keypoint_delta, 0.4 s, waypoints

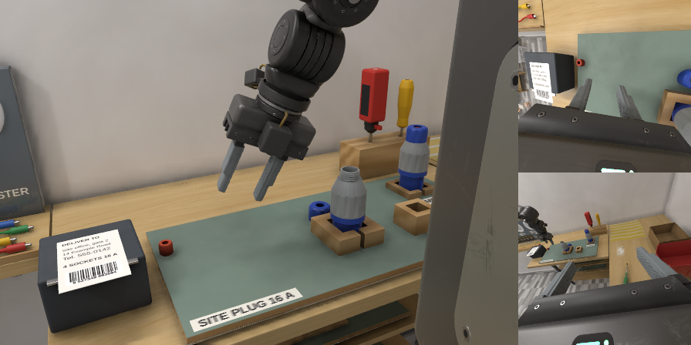R 725 -27 305, -48 34 81, 87 1 50, 110. L -31 239 545, -42 91 7, 89 39 24, 46. Camera 355, -1 37 93, 100 3 0

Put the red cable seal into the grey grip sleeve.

R500500500 L464532490444475541486486471
